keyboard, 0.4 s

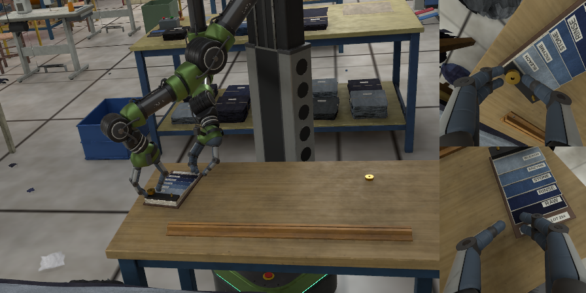R -156 781 1450, -37 76 -53, -82 0 57, 24, tips 0 -21 145, 12 20 147, -12 20 147. L -303 761 1321, -3 100 -3, 90 4 43, 30, tips 0 24 145, 12 -23 146, -12 -22 146. Base. Camera 1670, -5 44 90, 99 12 0

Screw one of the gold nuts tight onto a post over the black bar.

R> z3 L> a1 w1 q47 x1
